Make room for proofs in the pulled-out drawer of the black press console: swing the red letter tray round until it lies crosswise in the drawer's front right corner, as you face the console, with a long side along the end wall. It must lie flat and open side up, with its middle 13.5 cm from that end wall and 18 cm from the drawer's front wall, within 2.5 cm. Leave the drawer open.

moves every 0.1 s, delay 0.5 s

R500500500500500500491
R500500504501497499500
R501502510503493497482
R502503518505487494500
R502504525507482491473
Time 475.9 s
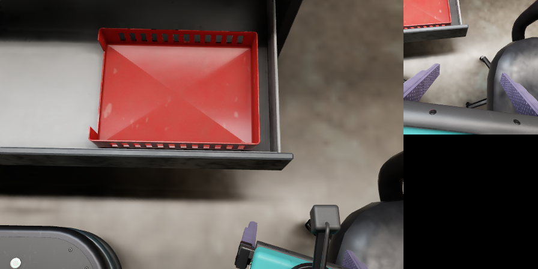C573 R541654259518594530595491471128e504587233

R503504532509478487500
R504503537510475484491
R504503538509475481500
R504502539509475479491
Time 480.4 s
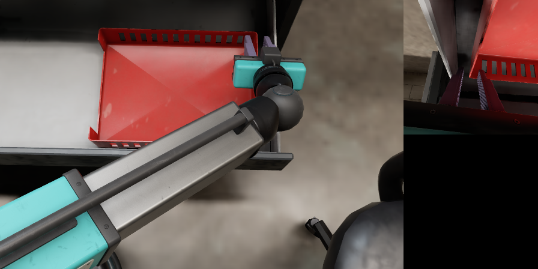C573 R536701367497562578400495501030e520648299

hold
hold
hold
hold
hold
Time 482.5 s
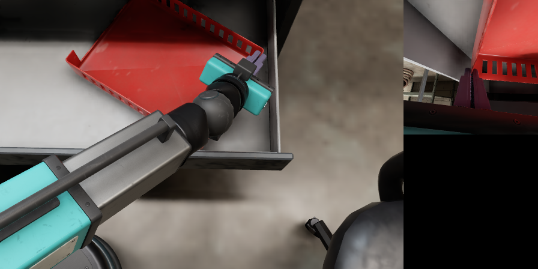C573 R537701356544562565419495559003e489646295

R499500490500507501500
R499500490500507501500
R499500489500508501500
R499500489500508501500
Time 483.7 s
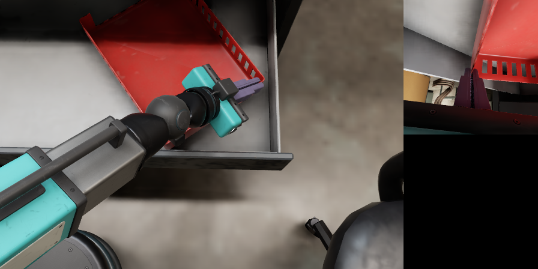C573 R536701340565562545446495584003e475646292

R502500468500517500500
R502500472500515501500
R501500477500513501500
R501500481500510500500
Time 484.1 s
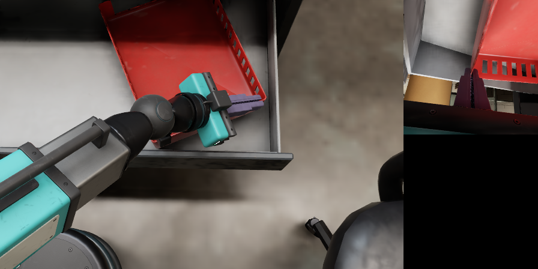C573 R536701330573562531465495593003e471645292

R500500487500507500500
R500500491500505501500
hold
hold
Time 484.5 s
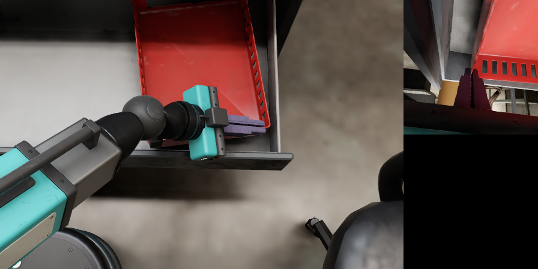C573 R537701316578562512489495599003e469645292

hold
R500500500500500501510
hold
hold
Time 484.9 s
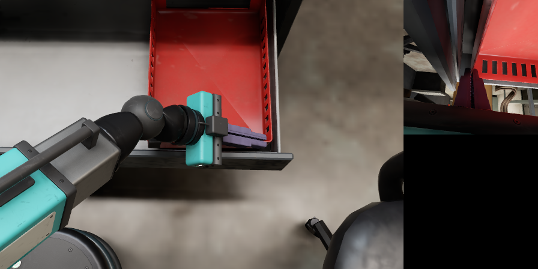C573 R538701310579561502501495600003e468645292

hold
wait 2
R500498501500499500500
R500493502500497500500
R499486503500496500500
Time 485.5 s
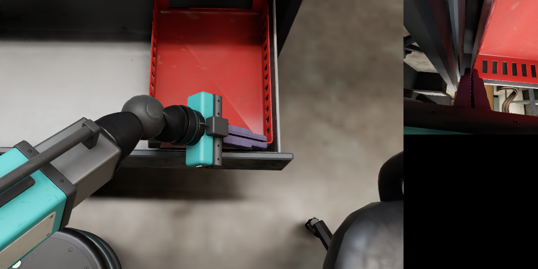C573 R538701310579562502501495600003e468645292

R496476502
R491467503499499499538
R483462506498500498500
R477463508498500497540
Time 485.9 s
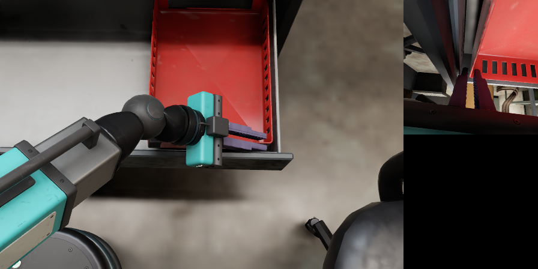C573 R538701310578562503501495600013e469645292

R475467507497500497540
R478474506497500497540
R483483505498500497540
R489490504499500498540
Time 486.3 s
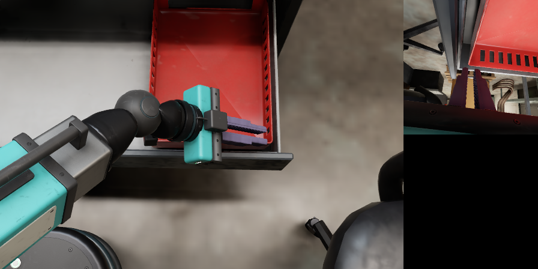C573 R535689311579561505497496600013e464633291

R495496502500501499532
R499499501
R501500500500500500500
hold
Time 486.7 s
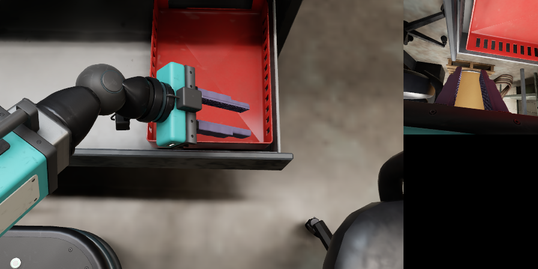C573 R525677314581559503497499600049e456626293

R500500500
hold
hold
hold
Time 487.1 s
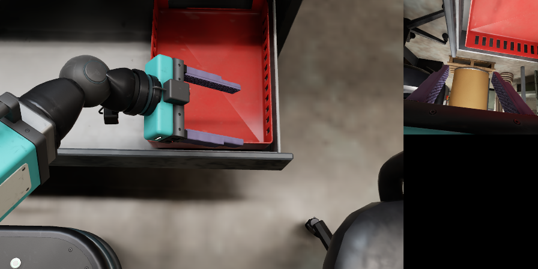C573 R522674315582557502497500600091e453625294

hold
hold
hold
hold
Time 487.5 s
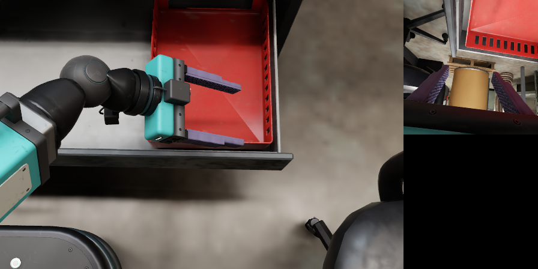C573 R523674315582557502497500600091e453624294

hold
hold
hold
hold
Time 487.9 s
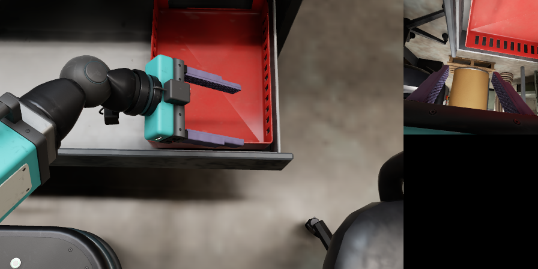C573 R523674315582557502497500600091e453624294

done
